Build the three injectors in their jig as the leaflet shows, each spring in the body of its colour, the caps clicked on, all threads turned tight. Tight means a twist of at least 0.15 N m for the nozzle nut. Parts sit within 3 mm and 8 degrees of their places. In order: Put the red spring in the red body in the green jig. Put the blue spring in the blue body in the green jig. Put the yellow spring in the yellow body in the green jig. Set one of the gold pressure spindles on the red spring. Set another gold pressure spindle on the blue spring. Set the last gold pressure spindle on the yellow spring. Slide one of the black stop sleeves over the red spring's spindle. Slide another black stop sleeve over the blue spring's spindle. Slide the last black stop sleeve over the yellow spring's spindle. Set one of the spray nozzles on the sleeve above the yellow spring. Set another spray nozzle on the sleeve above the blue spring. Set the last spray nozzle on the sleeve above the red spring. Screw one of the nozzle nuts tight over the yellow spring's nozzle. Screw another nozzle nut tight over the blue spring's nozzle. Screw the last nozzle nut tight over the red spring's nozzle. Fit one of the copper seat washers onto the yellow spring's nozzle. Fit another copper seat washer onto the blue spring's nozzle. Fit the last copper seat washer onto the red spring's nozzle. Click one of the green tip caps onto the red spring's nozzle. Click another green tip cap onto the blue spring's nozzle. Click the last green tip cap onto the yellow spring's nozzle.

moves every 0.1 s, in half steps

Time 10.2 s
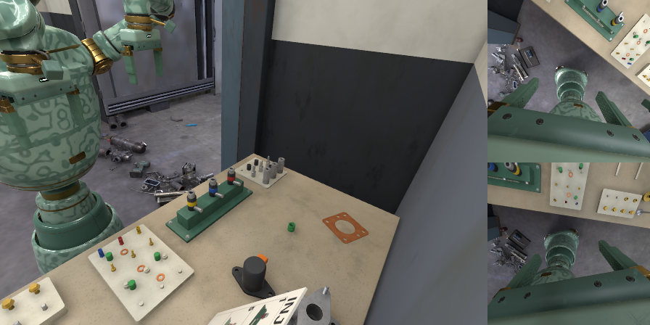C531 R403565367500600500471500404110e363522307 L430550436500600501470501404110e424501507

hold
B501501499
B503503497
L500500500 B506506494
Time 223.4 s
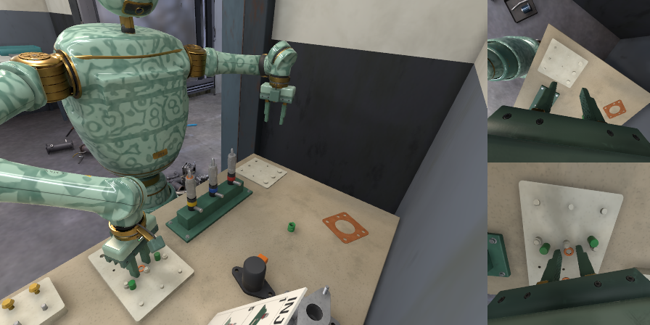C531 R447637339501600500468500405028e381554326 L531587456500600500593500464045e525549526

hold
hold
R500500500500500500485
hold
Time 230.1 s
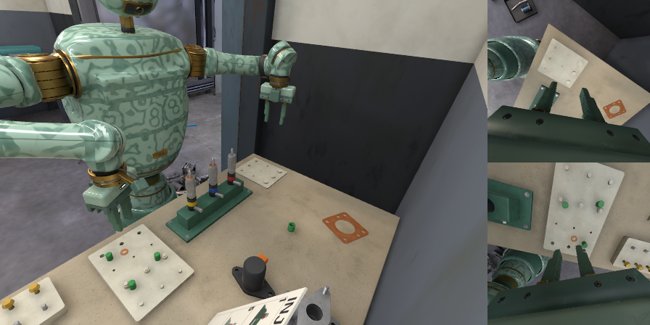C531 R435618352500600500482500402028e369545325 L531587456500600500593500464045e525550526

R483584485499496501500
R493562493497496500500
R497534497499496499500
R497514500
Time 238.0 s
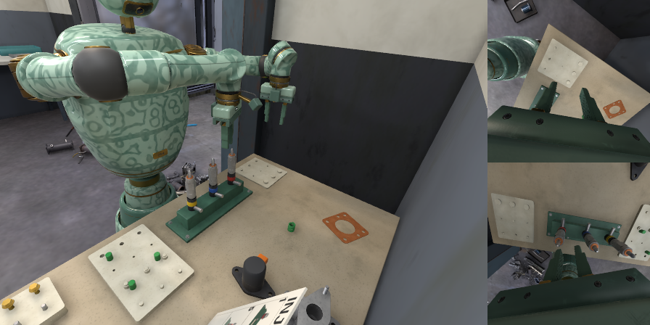C531 R490588410500600500473500404023e440531360 L531587456500600500593500464045e525550525

R424488426501510501500
R417498422501512501500
R416504420500512500500e413506420
R416508420499510501500e410510428
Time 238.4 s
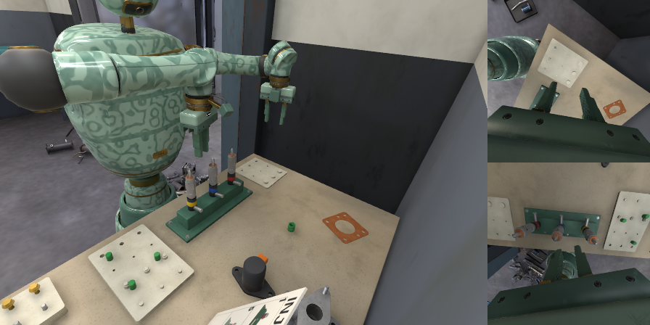C531 R474588393501600500465501406023e424530343 L531587456500600500593500464045e525550526

R417512422500510503500e407512437
R417518422500512503500e402514444
R419524420499512501500
R420528422499510501500
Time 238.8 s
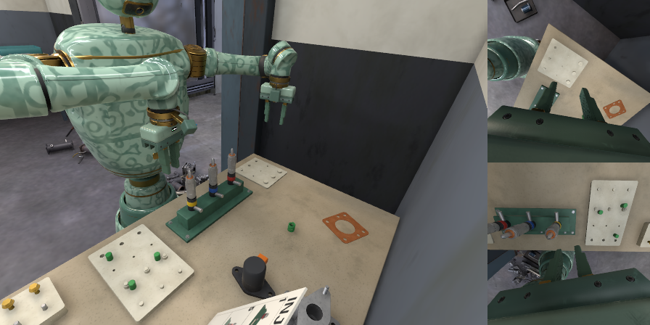C531 R459591378501600500458501409023e403533331 L531587456500600500593500464045e525550526

R420532424500510500500
R421538426501512501500
R424544426499512501500
R427554429499510501500
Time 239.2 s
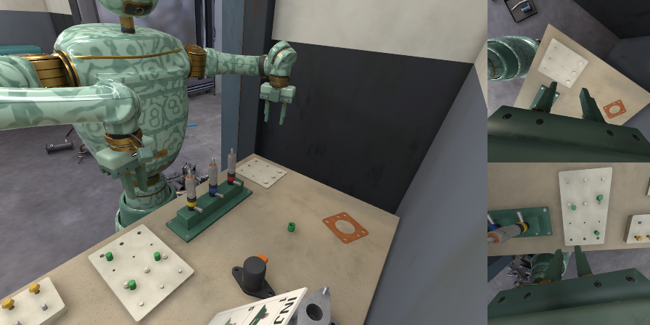C531 R441600360501600500451501413023e380538325 L531587456500600500593500464045e525550526

R431562433499510501500
R436570442499510501500
R445580448499510501500
R457590458500512500500
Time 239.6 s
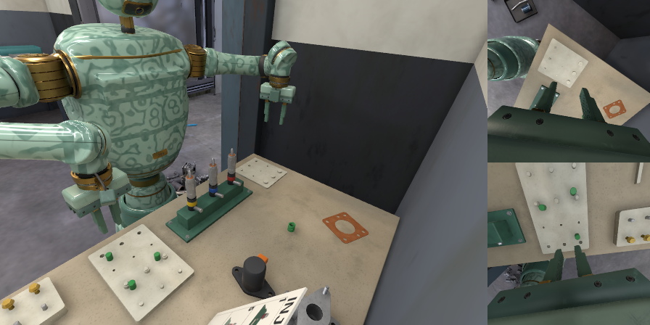C531 R430614349501600500445500416023e362545326 L531587456500600500593500464045e525550525

R470592471500512500500
R483574485497510500500
R492550494497510500500
R497524500
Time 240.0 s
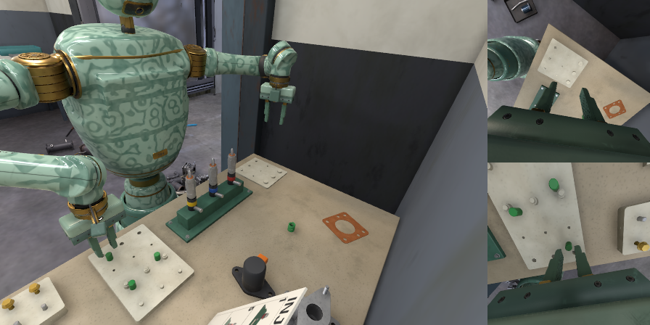C531 R426631345500600500438500422023e359551327 L531587456500600500593500464045e525550525

hold
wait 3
R500498500
R501498501
hold
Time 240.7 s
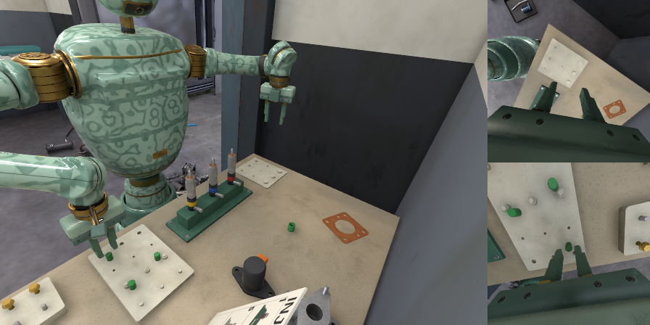C531 R426631345501600499438500422023e359551327 L531587456500600500593500464045e525550525

hold
R500498500
hold
R500500500
R500508500
R499516499
R499520499
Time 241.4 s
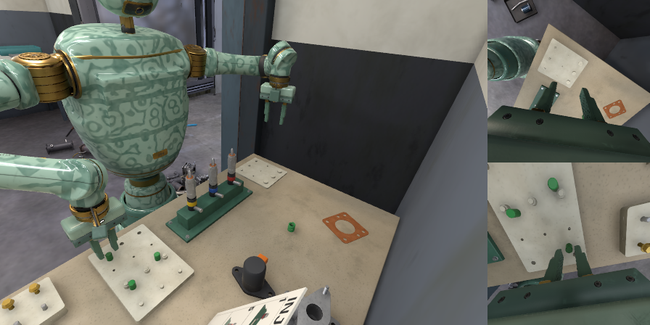C531 R426632345501600499438500422023e360552327 L531587456500600500593500464045e525550525

R500520500
R500516500
R499510501
hold
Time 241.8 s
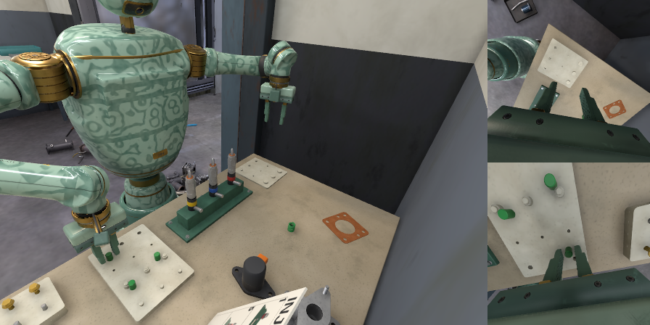C531 R426636345500600500438500422023e361553327 L531587456500600500593500464045e525550525

R500500500
R500500500500500500477
hold
hold
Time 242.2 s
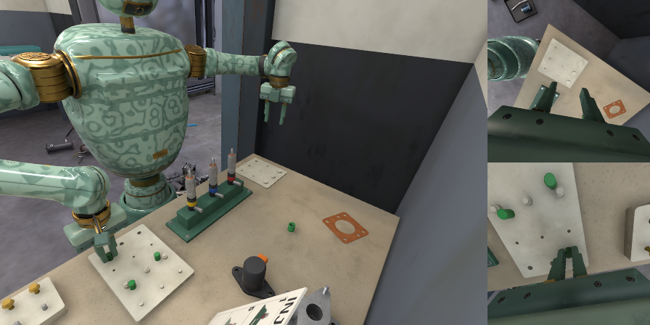C531 R426636345500600500438500422013e361553327 L531587456500600500593500464045e525550525

hold
R500496500
R500478500
R501456501
R505430509
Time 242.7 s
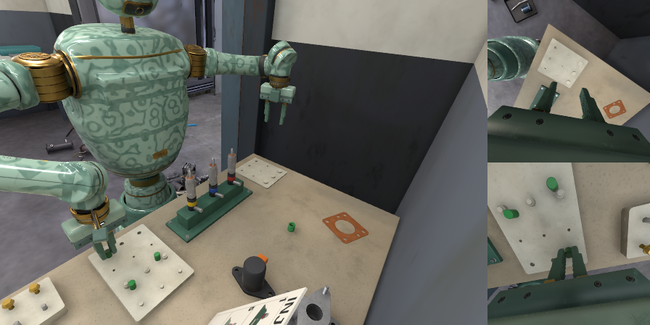C531 R426632345501600499438500422013e360551327 L531587456500600500593500464045e525550525

R517412517
R529406530501500501500
R544410544
R555418555
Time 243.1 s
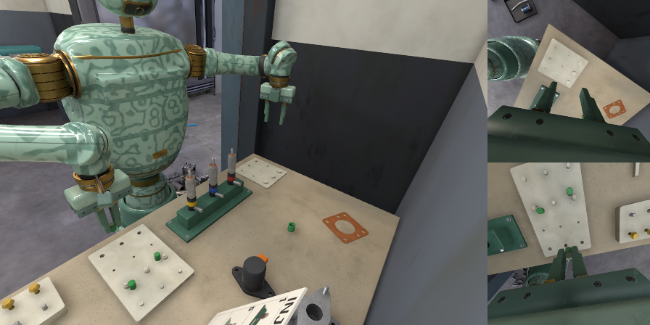C531 R430615349501600500438500422013e364545326 L531587456500600500593500464045e525550525

R561426561
R565434565e592462498
R568440568e599464505
R572446570
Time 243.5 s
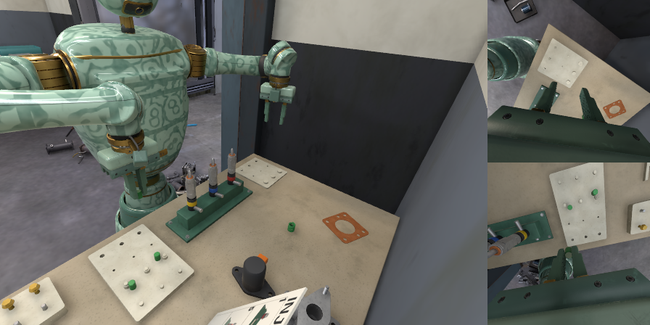C531 R445598364500600500438500422013e384538326 L531587456500600500593500464045e525550525

R575452573
R575456573
R574460575
R576464577
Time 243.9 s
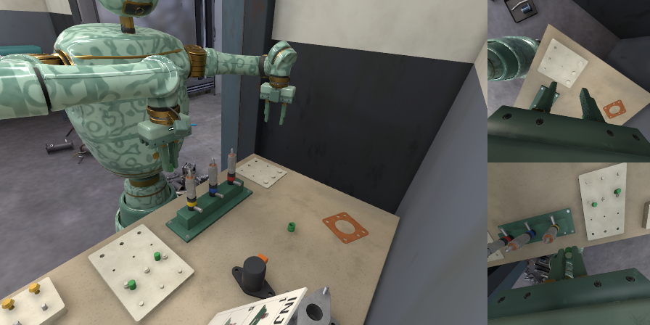C531 R461589380500600500438500422013e406533332 L531587456500600500593500464045e525550525

R576468577
R579474577
R579480577
R580486578
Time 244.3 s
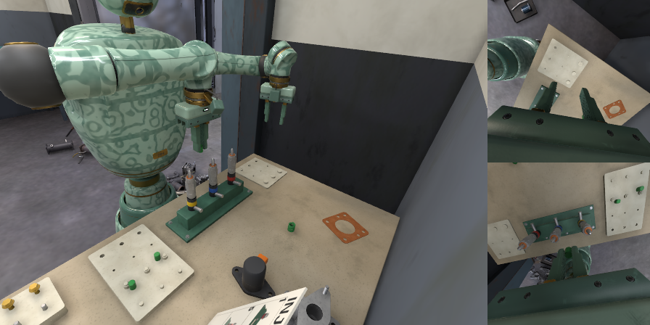C531 R477583396499600500438500422013e426529345 L531587456500600500593500464045e525550525

R580492578
R577508576e570510580
R570522568e560526572
R548532545e538526549
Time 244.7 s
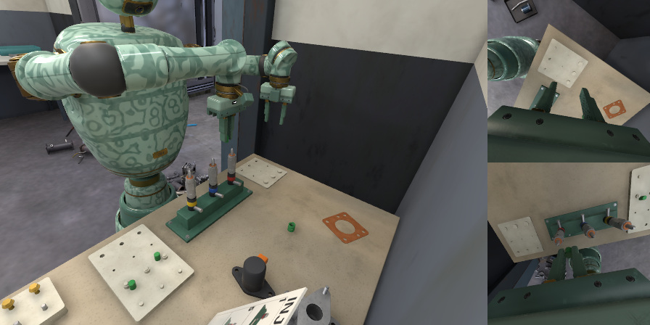C531 R493584413499600500438500422013e441530362 L531587456500600500593500464045e525550525

R525534520
R510520504
R500510500
hold
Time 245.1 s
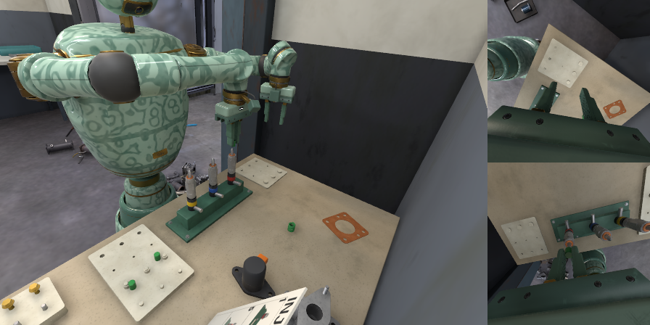C531 R496589416500600501438500422013e444533365 L531587456500600500593500464045e525550525

hold
R497504500
R497508500499502499500
R497514500
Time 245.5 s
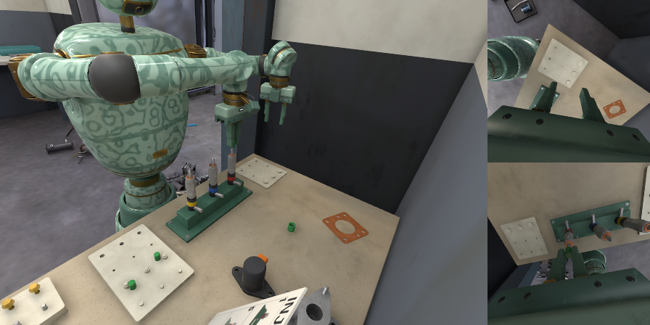C531 R496590416500600500438500422013e444533365 L531587456500600500593500464045e525550525

R497516500500500500500
R499516499
R500514500
R500512500
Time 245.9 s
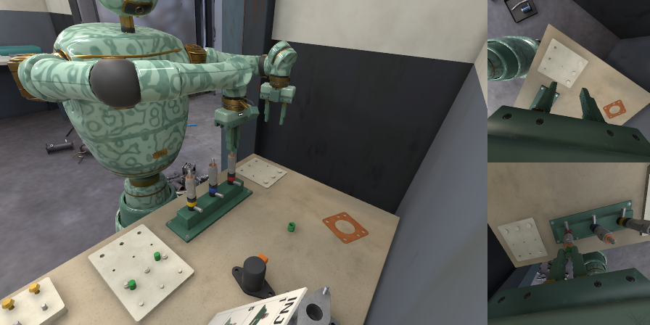C531 R496593416500600500438500422013e444535365 L531587456500600500593500464045e525550526

R499510501
R497512500
R499514499
R499516499
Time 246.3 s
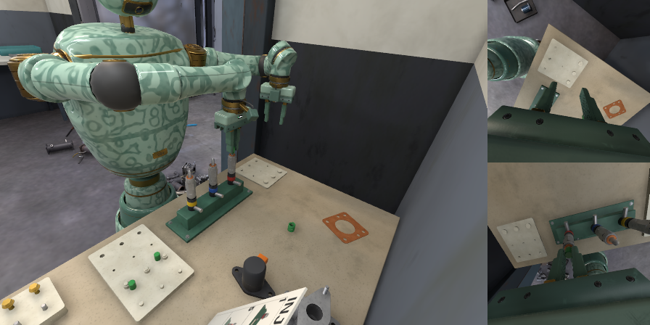C531 R496595416501600500437501422013e444536364 L531587456500600500593500464045e525550525

R499520499
R499522499
R499520499
R500508500
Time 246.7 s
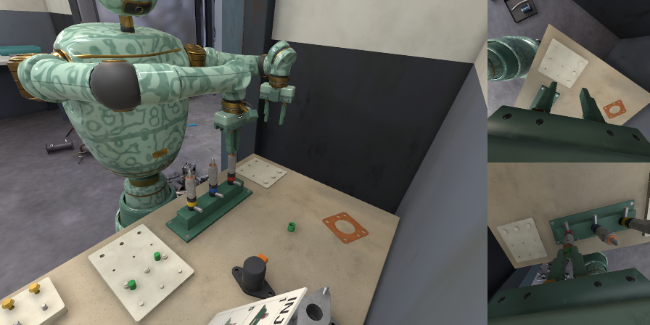C531 R496595416501600500437501422013e444537364 L531587456500600500593500464045e525550525

R499498499
R499496499
hold
hold
hold
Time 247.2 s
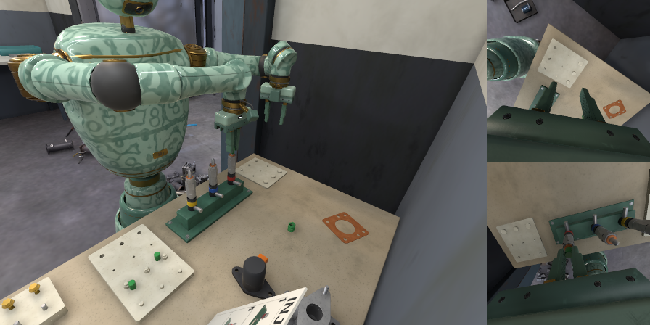C531 R496595416500600500438501422013e444536364 L531587456500600500593500464045e525550525

R500498500500500500510
hold
hold
hold
R499496501
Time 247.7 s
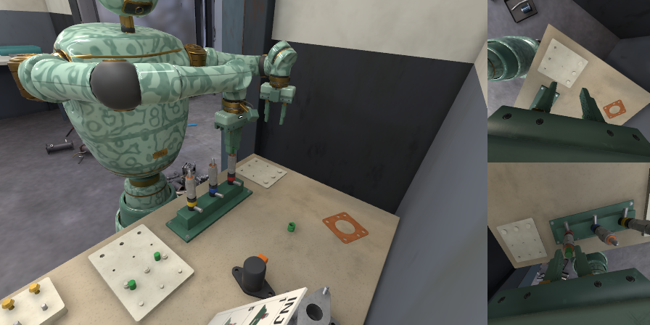C531 R496595416500600500437501422023e444536365 L531587456500600500593500464045e525550525

R497478500
R496460496500498500500
R486458477500494500500
R470466454500488500500
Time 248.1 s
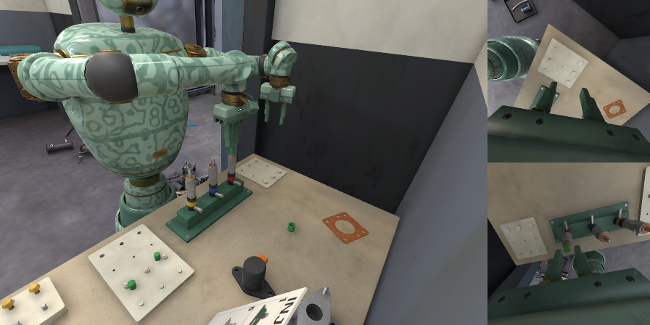C531 R495589414501600500439501421023e442532363 L531587456500600500593500464045e525550525

R454476431500484500500e452490435
R444482412500482500500
R439492404500484500500
R437498405499484501500
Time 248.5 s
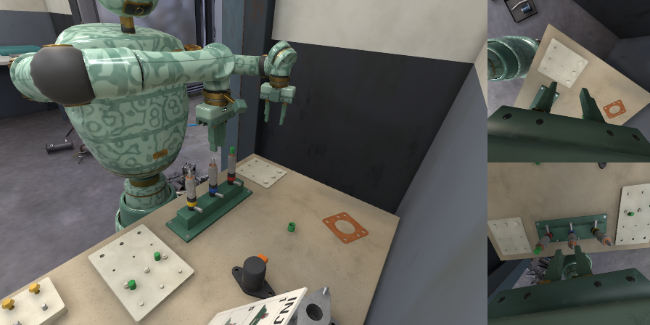C531 R486585399501600500448501415023e429530348 L531587456500600500593500464045e525550525

R437506405499484501500
R439512404499482501500
R439522404500482503500
R439532407501484501500
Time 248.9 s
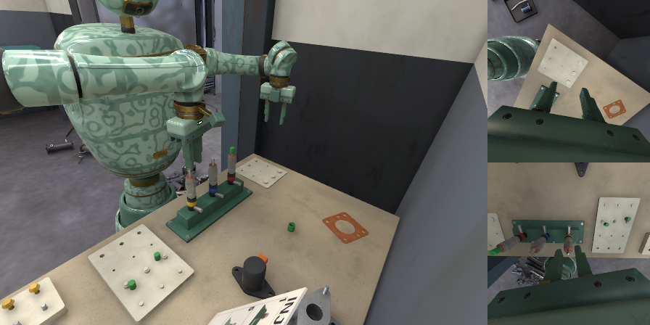C531 R472587376501600500460501408023e411530335 L531587456500600500593500464045e525550526

R440544411500484500500
R444552415499484501500
R452562424499484501500
R458576432499484501500
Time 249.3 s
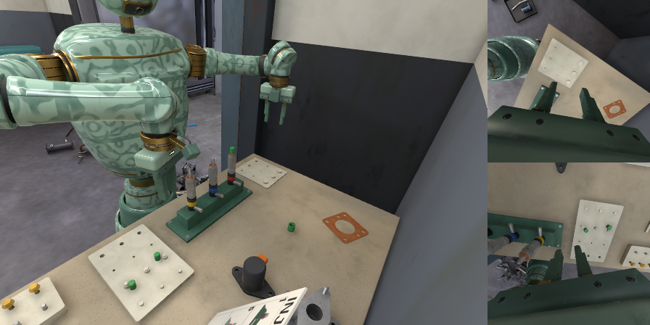C531 R461598358501600501471501404023e395535328 L531587456500600500593500464045e525550525

R463588444499484501500
R469596455500484500500
R478600468499484499500
R486598480499482499500e503530500
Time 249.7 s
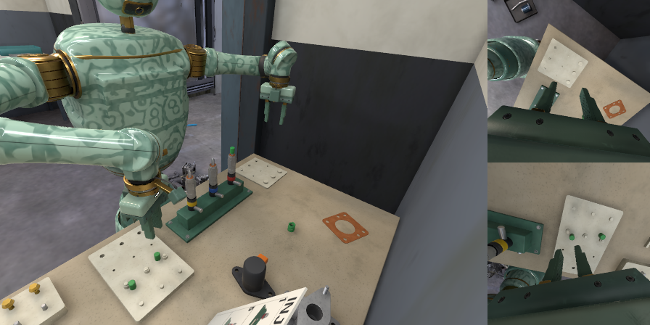C531 R455618348501600501483501401023e387544326 L531587456500600500593500464045e525550525

R493576490500482500500e520500503
R499548496500486500500e527480505
R499522499499492499500e517482503
hold
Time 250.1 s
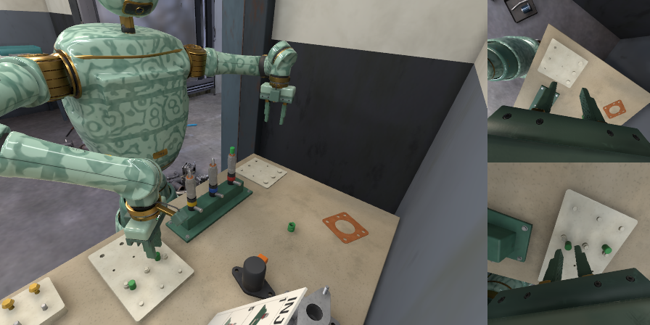C531 R454630347500600500493500400023e391543327 L531587456500600500593500464045e525550525

hold
hold
R501508501
R501518501499500501500
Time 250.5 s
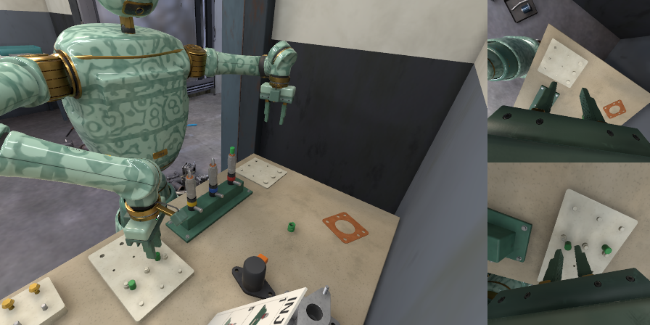C531 R454631347501600500494500400023e392543327 L531587456500600500593500464045e525550525

R500522500
R500518500
R499514501
R499510501
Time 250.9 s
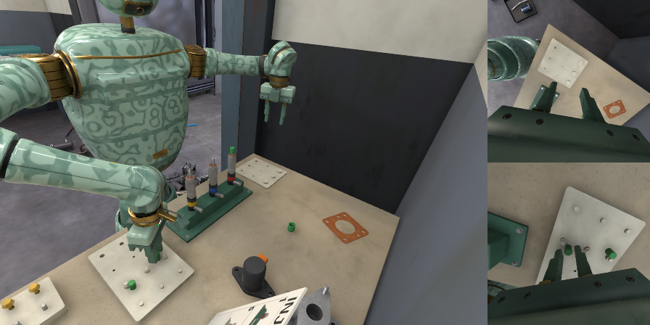C531 R454635347500600500494500400023e393545327 L531587456500600500593500464045e525550525

R500506500
hold
hold
R499498501500500500477
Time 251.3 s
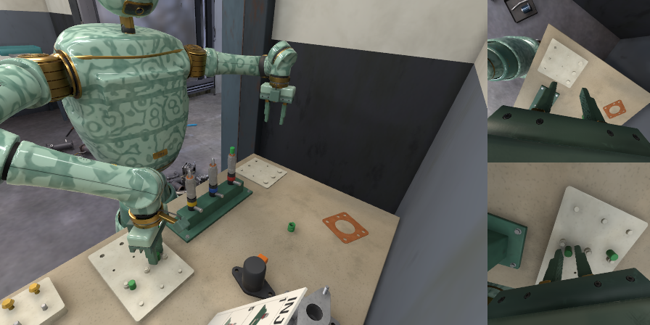C531 R454636347500600500494500400023e393546327 L531587456500600500593500464045e525550525

hold
hold
hold
R500496500
R500478500
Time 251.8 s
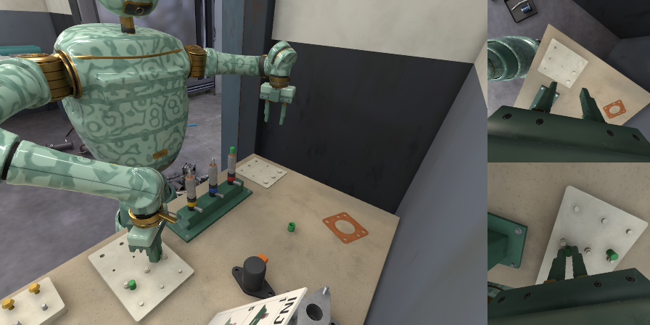C531 R454636347500600500494500400013e393546327 L531587456500600500593500464045e525550525

R500456500
R503432506
R505416511500504500500
R511408523501506501500
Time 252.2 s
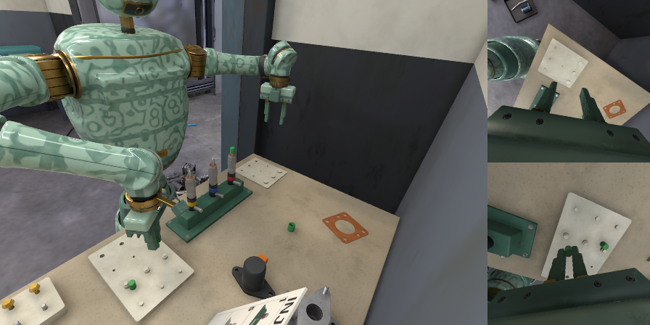C531 R455623348501600499492499400013e391539327 L531587456500600500593500464045e525550525

R518408533501506501500
R523412544500504500500
R528416553500504500500
R532424560501506501500
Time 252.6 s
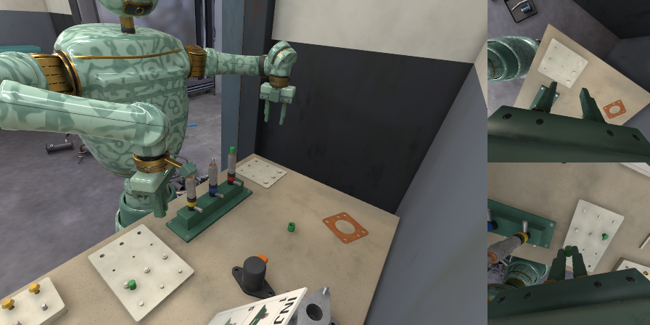C531 R459604357501600499489499401013e395529329 L531587456500600500593500464045e525550525

R535430566501506501500e550456527
R538436569500506500500
R541440572
R543450577500504500500
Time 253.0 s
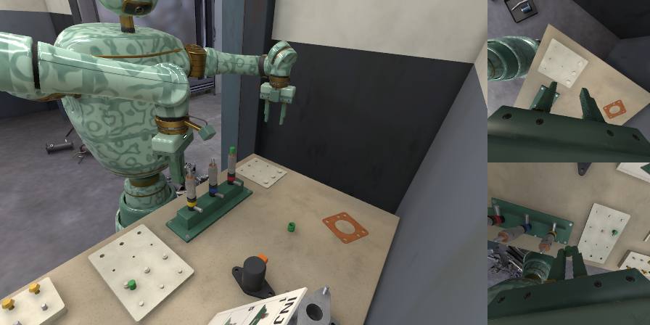C531 R467590371500600499485499401013e406520335 L531587456500600500593500464045e525550525

R545456582501506499500
R546466583501506499500
R546476586501506499500
R543500580500504500500
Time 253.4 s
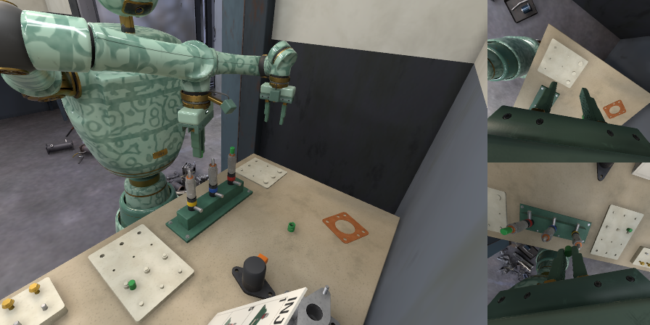C531 R477583389500600500481500402013e420516345 L531587456500600500593500464045e525550525

R539522570500504500500
R526534545501506499500
R509532519
R500520503
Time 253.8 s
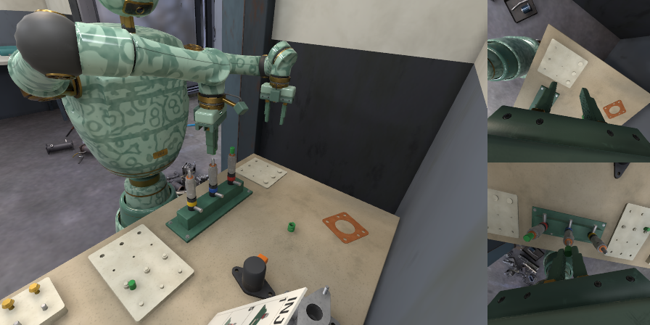C531 R482588399500600500477500403013e429520351 L531587456500600500593500464045e525550525

hold
hold
R499498501500502500500
hold
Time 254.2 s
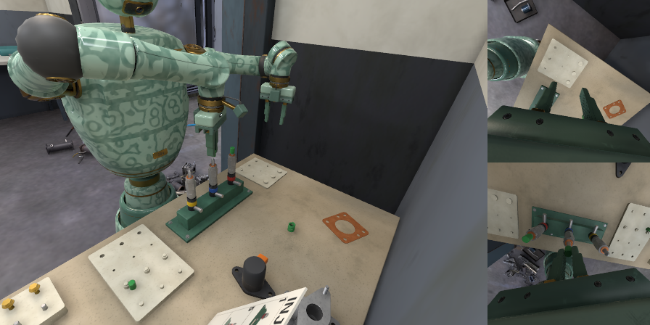C531 R482589399500600500477500403013e429521351 L531587456500600500593500464045e525550525

hold
R499504499
R497508500499498499500
R497514500
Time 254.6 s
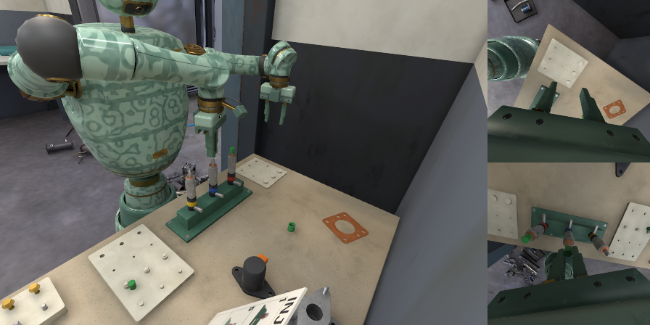C531 R482590399500600500477500403013e429521351 L531587456500600500593500464045e525550525

R497516500
R499516501
R500516500
R500512500
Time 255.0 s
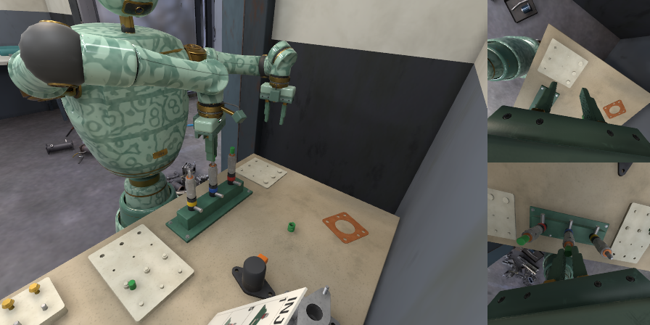C531 R482594399501600500477500403013e430523351 L531587456500600500593500464045e525550525

R499510499
R497510500
R499514501
R499516501
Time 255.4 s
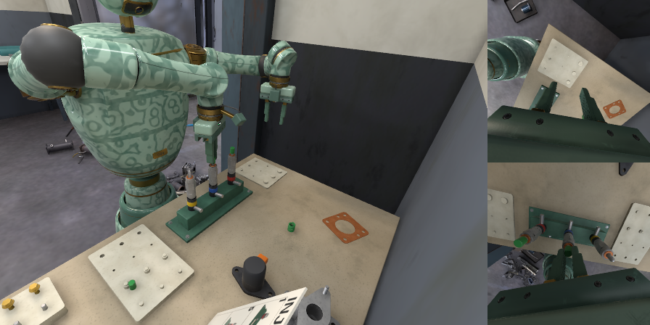C531 R482595399501600500477500403013e430524351 L531586456500600500593500464045e525550525

R499520501
R499522499500500503500
R499518499
R499508499
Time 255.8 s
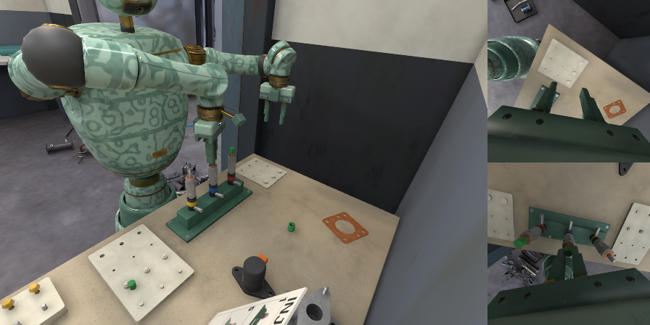C531 R482595399501600499477500403013e430524351 L531586457500600500593500464045e525550525

R497498500
R497496500
hold
hold
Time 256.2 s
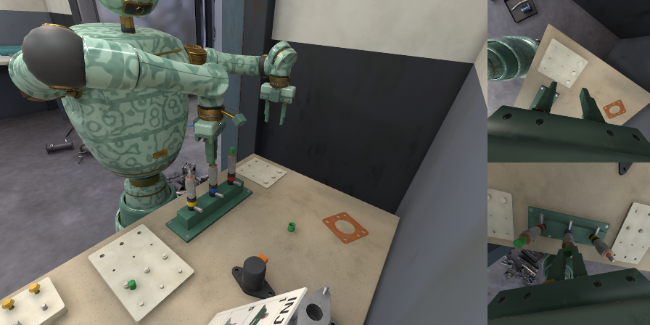C531 R482595399500600500477500403013e430524351 L531587456500600500593500464045e525550525

hold
R500498500500500500510
hold
R499498501
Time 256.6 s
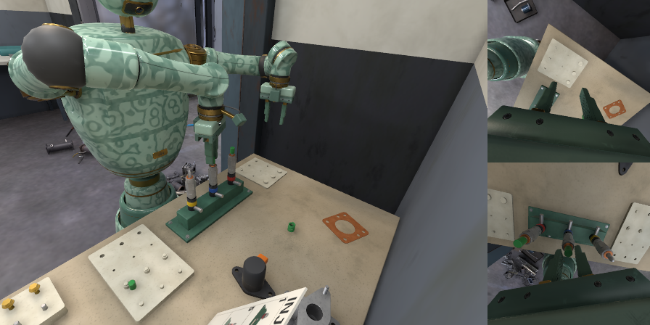C531 R482595399500600500477500403023e430523351 L531587456500600500593500464045e525550525

hold
R500496500
R500478500
R497460497
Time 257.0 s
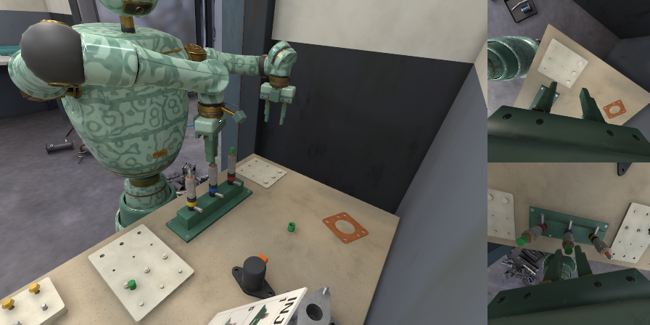C531 R482592399500600500477500403023e430522351 L531587456500600500593500464045e525550525

R486460477500502500500
R476472454
R465488428500504500500
R457500414500504500500
